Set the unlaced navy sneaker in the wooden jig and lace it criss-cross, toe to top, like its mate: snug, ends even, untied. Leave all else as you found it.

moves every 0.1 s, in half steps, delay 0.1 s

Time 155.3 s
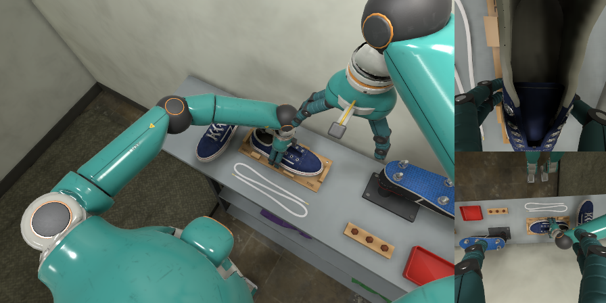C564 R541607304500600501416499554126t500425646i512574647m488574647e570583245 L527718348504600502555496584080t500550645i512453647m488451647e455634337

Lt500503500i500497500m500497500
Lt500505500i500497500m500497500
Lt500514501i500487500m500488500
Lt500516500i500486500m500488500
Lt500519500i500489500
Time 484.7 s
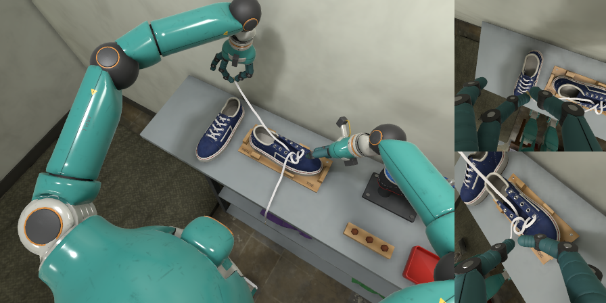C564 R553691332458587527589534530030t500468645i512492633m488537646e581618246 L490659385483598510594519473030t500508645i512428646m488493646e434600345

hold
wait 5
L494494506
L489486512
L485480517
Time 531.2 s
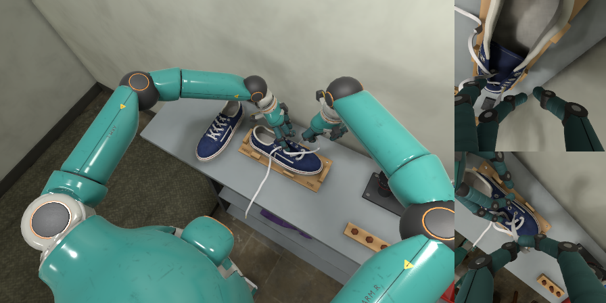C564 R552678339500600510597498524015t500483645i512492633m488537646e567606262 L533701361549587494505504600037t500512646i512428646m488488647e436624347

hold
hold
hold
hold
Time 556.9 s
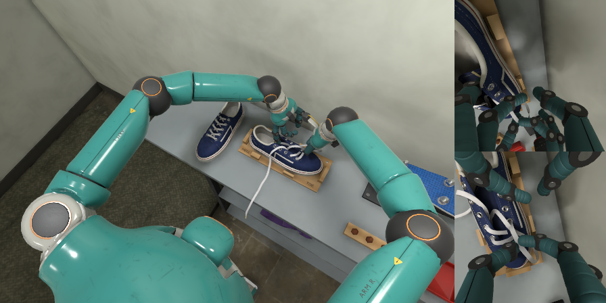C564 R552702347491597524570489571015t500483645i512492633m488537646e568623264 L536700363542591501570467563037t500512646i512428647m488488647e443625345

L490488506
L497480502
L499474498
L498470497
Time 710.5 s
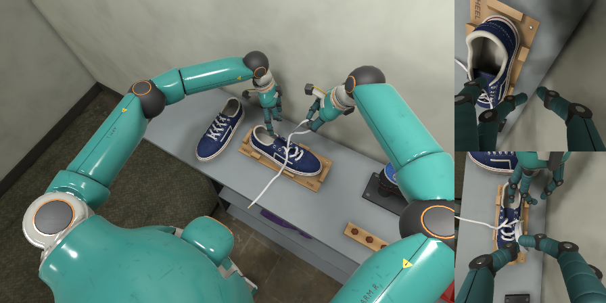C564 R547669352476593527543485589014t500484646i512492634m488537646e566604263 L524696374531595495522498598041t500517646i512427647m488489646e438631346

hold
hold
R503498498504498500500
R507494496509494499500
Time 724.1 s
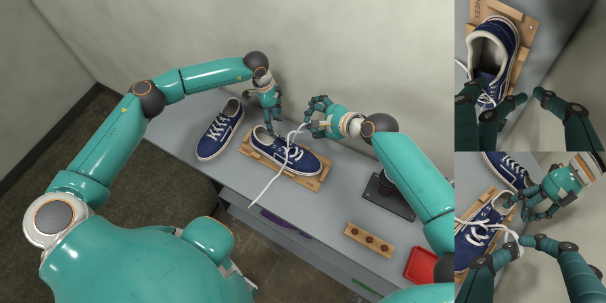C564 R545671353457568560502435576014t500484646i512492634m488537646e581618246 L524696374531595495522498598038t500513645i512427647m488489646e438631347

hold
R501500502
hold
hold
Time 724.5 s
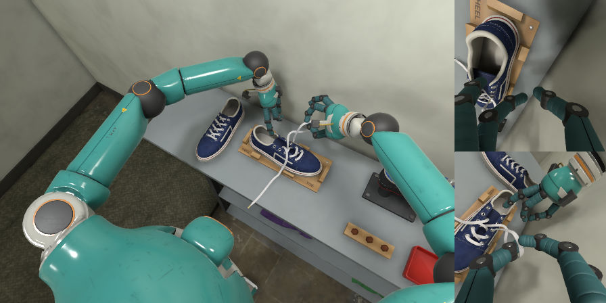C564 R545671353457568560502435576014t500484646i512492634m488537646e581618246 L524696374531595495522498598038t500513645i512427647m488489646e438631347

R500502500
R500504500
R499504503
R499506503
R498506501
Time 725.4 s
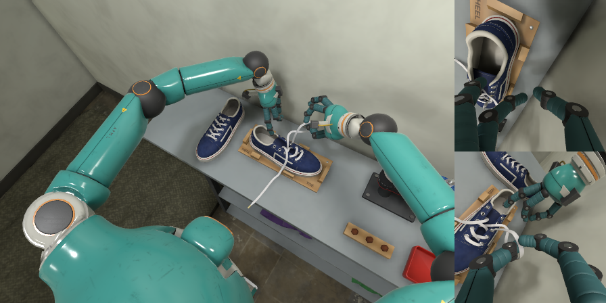C564 R545673353457568560502435576014t500484646i512492634m488537646e581619246 L524696374531595495522498598038t500513645i512427647m488489646e438631347

hold
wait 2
R500502500 L504506495
R499506503 L510514489
R499510503 L515522483502502499500
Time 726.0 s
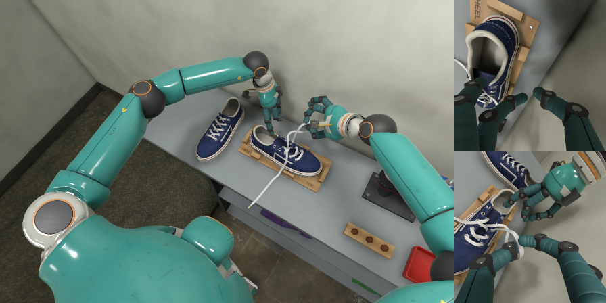C564 R545673353457568560502435576014t500484646i512492634m488537646e580620247 L524697374531595495522497598038t500513645i512427647m488489646e439632346

R499510503 L516526480
R504510502 L512528485
R510510501502502499500 L506526494
R519510500502506499500 L502522499
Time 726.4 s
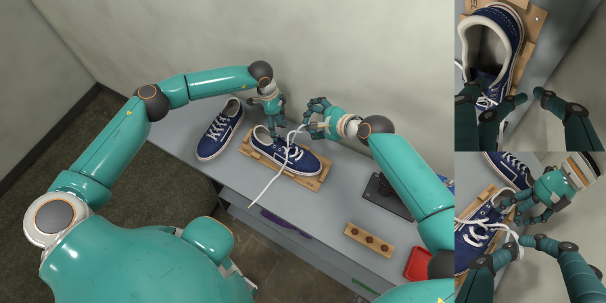C564 R546675354458568560502435576014t500484646i512492634m488537646e580622247 L527702371532595496522497597038t500513645i512427647m488489646e441635345

R525508498502508496500 L500520500
R531508497502508496500 L500516500
R532508498503508498500 L500512500
R531512497502508499500e504498491 Li500499499
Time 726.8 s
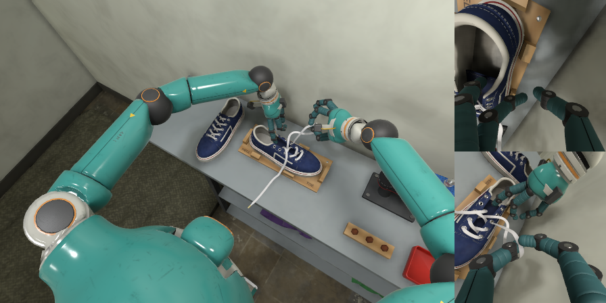C564 R551677354462568563504433574014t500484646i512492634m488537646e582622245 L527706371532595496523497597038t500513645i512427647m488489646e441637344

R528514496502508499500 Li500498498
R527516497502506499500 L500500500
R525524494499506503500 Li500499499
R523524495 Li500501501
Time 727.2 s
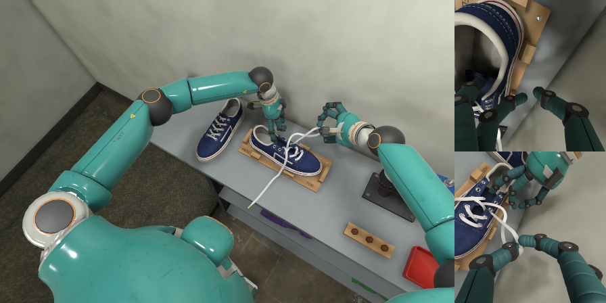C564 R558681353466567566508432573014t500484646i512492634m488537646e582623243 L527707370532595496523497597038t500513645i512426645m488489646e442637344

R526524496501504502500 Li500502502
R523524495501506502500
R522522493499506503500 Li500503502
R522524493500506504500 Li500504502
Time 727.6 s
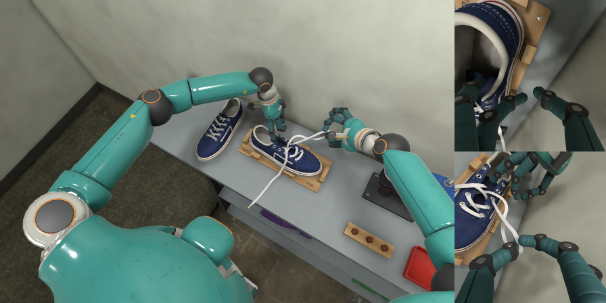C564 R563686352467566567512432573014t500484646i512492634m488537646e583627241 L527706370532595496523497597038t500513645i512427647m488489646e441637344

R519528493500506504500 L500500500i500504501
R515530493499506506500 Li500501500
R513528494499506506500 Li500498498
R510524494500506504500
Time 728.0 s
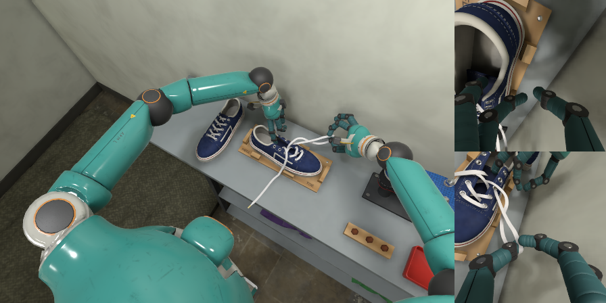C564 R566692350467566568518433572014t500484646i512492634m488537646e584632239 L527706370532595496523497597037t500513645i512429647m488489646e441637344

R507516496500504504500 Li500497498
R503508498
Li500499500
R500500500 Li500502502
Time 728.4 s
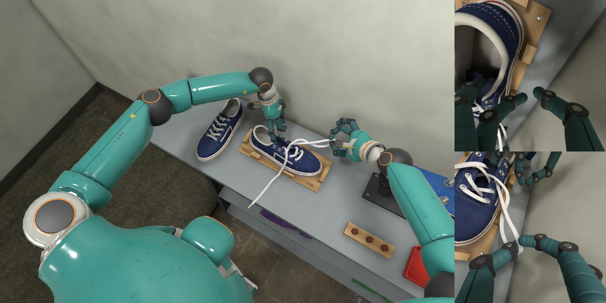C564 R568695349468565569521434572014t500484646i512492634m488537646e584634239 L527706370532595496523497597038t500513645i512426646m488489646e441637344

Li500502501
Li500503502
Li500503501
Li500504501
Li500504501
hold
Li500499500
Li500498499
Li500496499
R498498501499498498500 Li500495498
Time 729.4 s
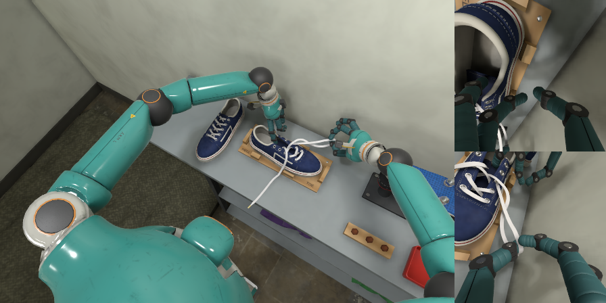C564 R568695349468565569521434572014t500484646i512492634m488537646e584634238 L527706370532595496523497597037t500513645i512428647m488489646e441637344

R495498503501498497500
R492496505501496497500
R490496506501494497500 Li500500501
R489494509500494496500e498490511 Li500503501
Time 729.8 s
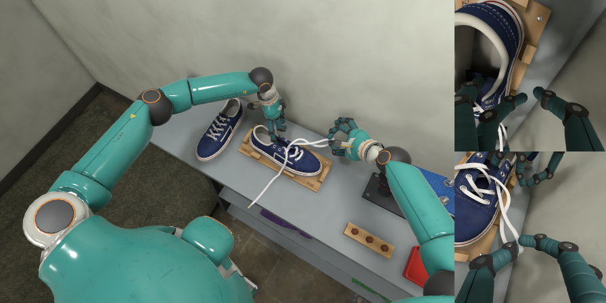C564 R567694350467565568518433572014t500484646i512492634m488537646e583634239 L527706370532595496523497597039t500513645i512425646m488489646e441637344

R488496508500494496500e498488511 Li500505502
R486498504501496497500 L500496500i500504501
R486498504501498497500 L501488502i500504501
R487500501501498497500 L500482500
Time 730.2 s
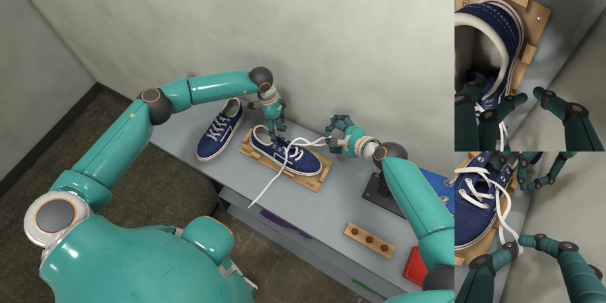C564 R564693352467566567514433573014t500484646i512492634m488537646e583632242 L527705371532595496523497597037t500513645i512429647m488489646e441636345

R485502502501498497500 L500476500i500500499
R487500501500498496500 L500466500500502500500i500498499
R487500501501498494500 L501462497500504500500
R488498500 L497470492503512501500i500499500
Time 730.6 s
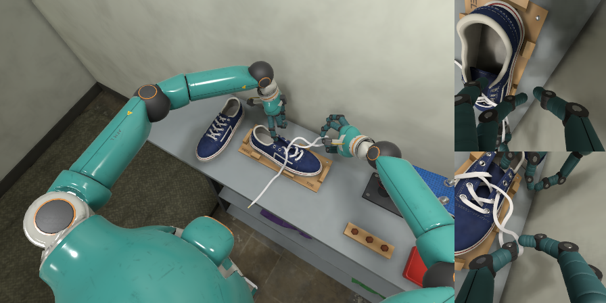C564 R561693352467567567511432573014t500484646i512492634m488537646e582631242 L527700370532595496523497597037t500513645i512429647m488489646e440634345

R493502500501500497500 L494482487504522502500i500499500
R496500500 L492490484505530504500
L492494479507534503500
L492498479507534503500
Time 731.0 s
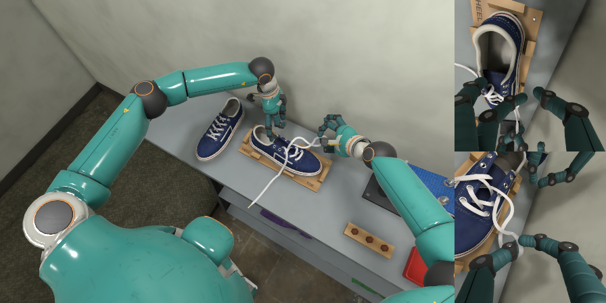C564 R559693352468567567509432572014t500484646i512492634m488537646e582630243 L526696367529596493543493590038t500513645i512428646m488489646e439631346

L490500480505534504500
L492498479505534504500
L490498478507536503500e500488500
L489498479507536503500
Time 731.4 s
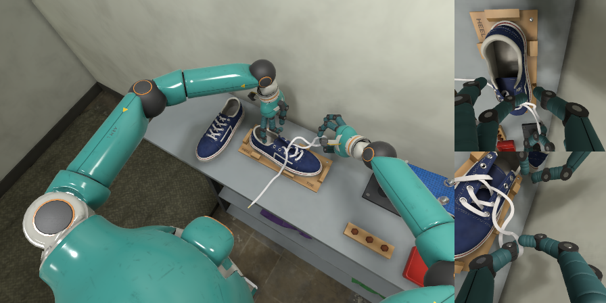C564 R559693352468567567509432572014t500484646i512492634m488537646e582630243 L524696363525597491562491578038t500513645i512427646m488489646e439630346

L490498480507534503500
L492500479505534504500
L493498481507534503500
L493500481507532503500
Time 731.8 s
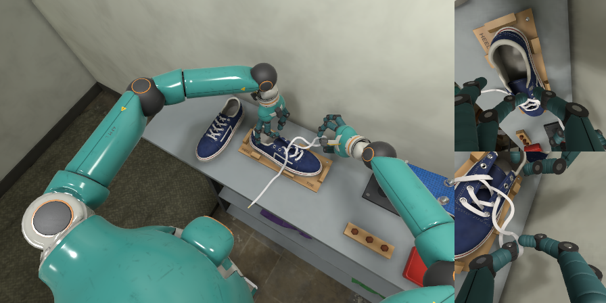C564 R559693352468567567509432572014t500484646i512492634m488537646e582630243 L522695358519598490582490556038t500513645i512427646m488489646e439628346

L492504484505528504500
L496506486502518503500
L498508494501508502500
L499508498
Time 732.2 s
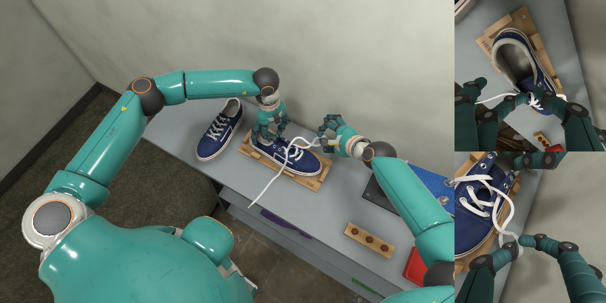C564 R559693352468567567509432572014t500484646i512492634m488537646e582630243 L521696355516598490590490543038t500513645i512427646m488489646e439628346

hold
hold
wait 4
R503496501499500503500
R506490498499502506500
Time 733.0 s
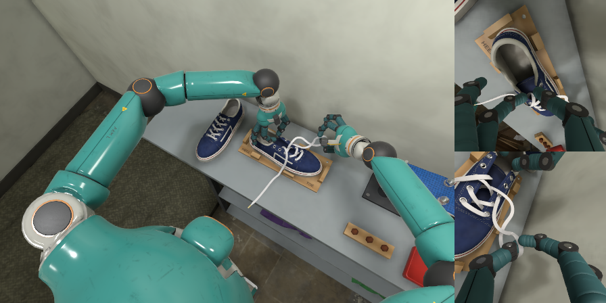C564 R559693352468567567509432572014t500484646i512492634m488537646e582630243 L520697355516598490590490543038t500513645i512427646m488489646e439629346

R509484499498502508500
R512480500498502508500
R512478500499502510500
R509476499499502510500
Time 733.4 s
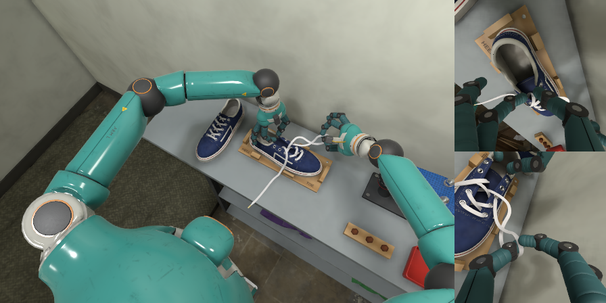C564 R562689352466566567515433573014t500484646i512492634m488537646e583630241 L520697355516598490590490543038t500513645i512427646m488489646e439629346

R502478499498500508500
R493480500
R487482501
R484482501
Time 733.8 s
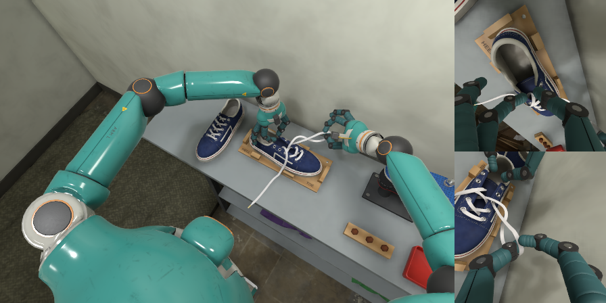C564 R561685352462564567518435573014t500484646i512492634m488537646e583630241 L520697355516598490590490543038t500513645i512427646m488489646e439629346

R482486502
R484490501
R486498500e499486506
R491504501
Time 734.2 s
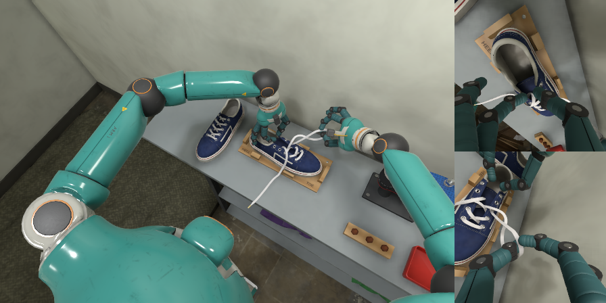C564 R557682352463564567518434573014t500484646i512492634m488537646e583626241 L520697355516598490590490543038t500513645i512427646m488489646e439629346

hold
hold
R500500500
hold
hold
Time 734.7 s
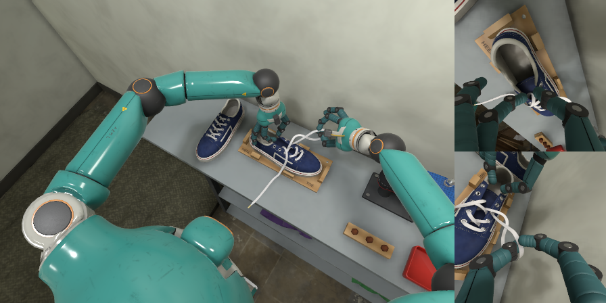C564 R557683352463564567518434573014t500484646i512492634m488537646e583626242 L520697355516598490590490543038t500513645i512427646m488489646e439629346

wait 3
R500502500
R501506502
R504512502500498500500
R505516504500496500500
R502516503500496500500
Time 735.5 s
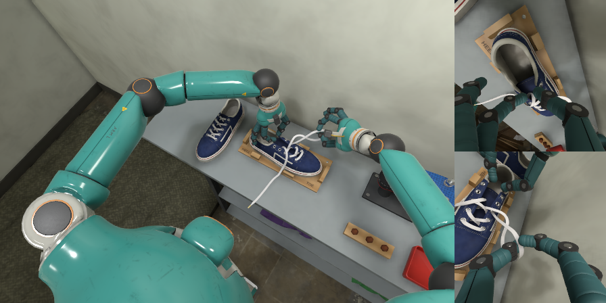C564 R557685353461564566517435574014t500484646i512492634m488537646e582628242 L520697355516598490590490543038t500513645i512427646m488489646e439629346

R499516503
R498512501500498500500
R497510499
hold
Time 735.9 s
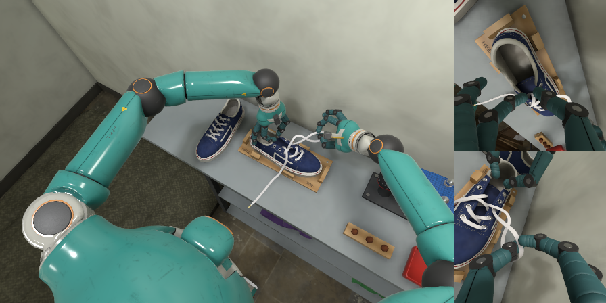C564 R557688353460564565516435574014t500484646i512492634m488537646e582630243 L520697355516598490590490543038t500513645i512427646m488489646e439629346

hold
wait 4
R504500500498506501500 L503500505499492498500
R507500500497512499500 L504502510496484498500
R512502500496520500500 L505504516496476498500
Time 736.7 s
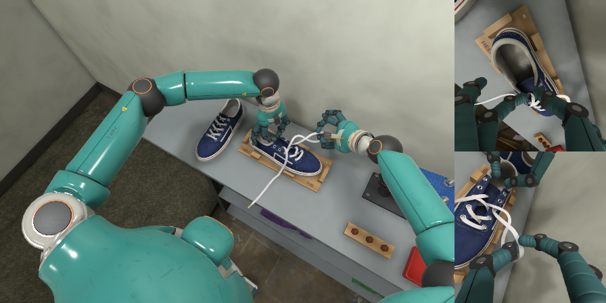C564 R557688353462565566518435574014t500484646i512492634m488537646e582629243 L521697356517598490588490547038t500513645i512427646m488489646e439629346

R513504499496526500500 L508504521495468496500
R513504499496530500500 L510504522493464497500
R514502500496530500500 L508506521493464497500
R517502501497528499500 L510506520493464497500
